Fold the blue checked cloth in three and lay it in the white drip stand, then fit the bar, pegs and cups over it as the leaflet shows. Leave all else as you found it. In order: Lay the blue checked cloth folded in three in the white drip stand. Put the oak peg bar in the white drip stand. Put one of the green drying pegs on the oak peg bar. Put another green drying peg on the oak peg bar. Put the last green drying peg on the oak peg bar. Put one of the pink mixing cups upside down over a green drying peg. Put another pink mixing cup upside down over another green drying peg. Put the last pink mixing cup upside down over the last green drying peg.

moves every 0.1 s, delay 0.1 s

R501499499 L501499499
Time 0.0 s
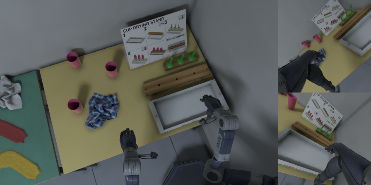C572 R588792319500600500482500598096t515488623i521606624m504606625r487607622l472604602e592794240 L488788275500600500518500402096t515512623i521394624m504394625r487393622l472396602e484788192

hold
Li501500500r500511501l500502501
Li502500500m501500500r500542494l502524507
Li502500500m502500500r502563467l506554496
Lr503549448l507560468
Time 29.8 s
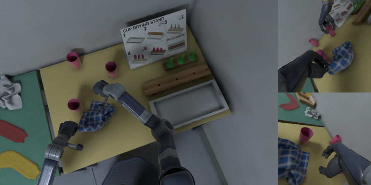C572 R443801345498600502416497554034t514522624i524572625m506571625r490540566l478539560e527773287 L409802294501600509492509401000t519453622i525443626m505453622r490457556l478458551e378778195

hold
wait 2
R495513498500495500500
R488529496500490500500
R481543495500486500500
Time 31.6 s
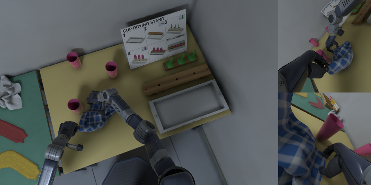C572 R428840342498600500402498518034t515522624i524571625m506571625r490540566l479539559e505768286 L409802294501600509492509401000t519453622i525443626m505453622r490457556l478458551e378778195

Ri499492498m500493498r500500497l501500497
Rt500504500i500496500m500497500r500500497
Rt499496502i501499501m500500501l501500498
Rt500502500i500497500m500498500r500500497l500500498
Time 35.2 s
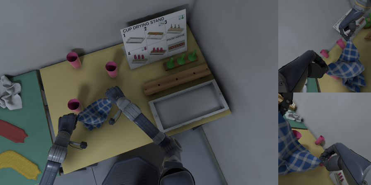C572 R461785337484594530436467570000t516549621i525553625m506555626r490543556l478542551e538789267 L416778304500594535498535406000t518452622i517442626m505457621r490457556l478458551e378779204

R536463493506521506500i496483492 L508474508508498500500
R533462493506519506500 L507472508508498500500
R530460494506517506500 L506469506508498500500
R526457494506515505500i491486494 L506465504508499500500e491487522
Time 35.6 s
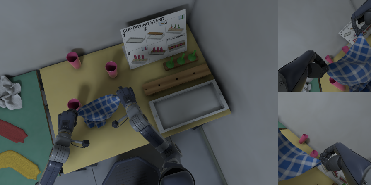C572 R476769335485589543463455581000t517549621i529552625m506555626r490543556l478542551e538792261 L418766308499589545501545411000t519452622i517442626m505458620r490457556l478458551e378778212

R521454494506512503500 L505460502507499500500e487481525
R516451495505508502500i493485493 L503456500506499500500m500504498e487476528
R512450495504506502500i495484492 L503454498505500500500e487472529
R509449495504504502500 L502452497505500500500e486467528
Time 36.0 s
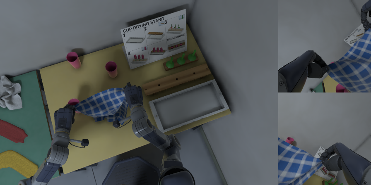C572 R485748333488584552480446582000t516549621i528552625m506555626r490543556l478542551e537787271 L420748309498584554503554416000t519452622i516442626m505459619r490457556l478458551e373771222

R506448495504502501500i492487494 L502450495505500500500
R504448495504500501500e491459539 L501449494504500500500
R503448495504500501500e491456535 L501448494504500501500
R503448495504500500500 L501448494504500501500
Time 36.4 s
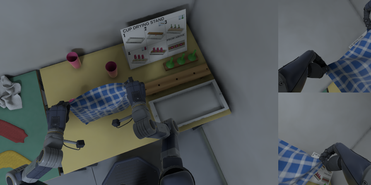C572 R487726332487581558483441579000t516549621i527552625m506555626r490543556l478542551e533772289 L420726308498581559503559419000t519452622i516442626m505459619r490457556l478458551e368755235

R503449495504500500500 L501449494504500500500
R503451496503500501500 L501451495504500500500
R504456496503500501500 L501456495503500500500e500463512
R503465496503500501500 L501465495503500500500e500470506
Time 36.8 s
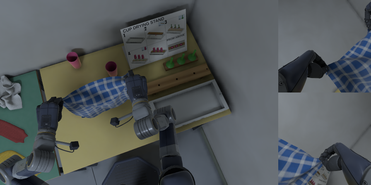C572 R488704330486578562483437576000t516549621i527552625m506555626r490543556l478542551e528751301 L420704306498577564502564423000t519452622i516442626m505459619r490457556l478458551e366738243

R502475497 L501475496
R501488498501500500500 L501487498
R501497499501500500500
hold
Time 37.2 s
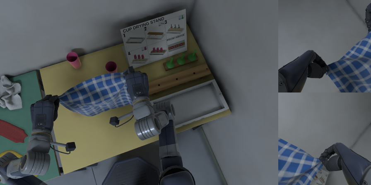C572 R489696330486576563484435574000t516549621i527552625m506555626r490543556l478542551e526741304 L421696305498576565502565424000t519452622i516442626m505460619r490457556l478458551e366728246

hold
hold
hold
L500500498
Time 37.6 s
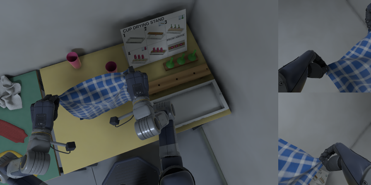C572 R489696330486576564484435574000t516549621i527552625m506555626r490543556l478542551e526741304 L420696306498576565502565424000t519452622i516442626m505460619r490457556l478458551e366728246

R501500498
hold
hold
hold
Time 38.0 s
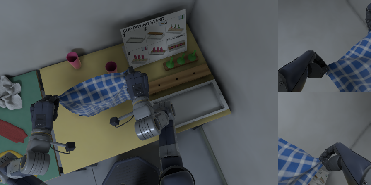C572 R489696330486576564484435574000t516549621i527552625m506555626r490543556l478542551e526742304 L420696305498576565502565424000t519452622i516442626m505460619r490457556l478458551e366729245

hold
hold
hold
hold
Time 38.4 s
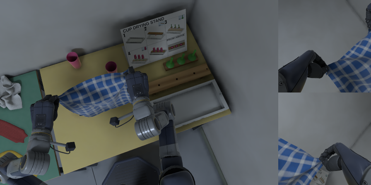C572 R489696330486576564484435574000t516549621i527552625m506555626r490543556l478542551e526742304 L420696305498576565502565424000t519452622i516442626m505460619r490457556l478458551e366729245

hold
hold
hold
hold
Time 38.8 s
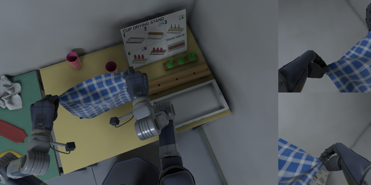C572 R489696330486576564484435574000t516549621i527552625m506555626r490543556l478542551e526742304 L420696305498576565502565424000t519452622i516442626m505460619r490457556l478458551e366729245

hold
hold
hold
hold
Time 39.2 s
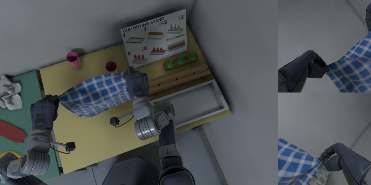C572 R489696330486576564484435574000t516549621i527552625m506555626r490543556l478542551e526742304 L420696305498576565502565424000t519452622i516442626m505460619r490457556l478458551e366729245

hold
hold
hold
hold
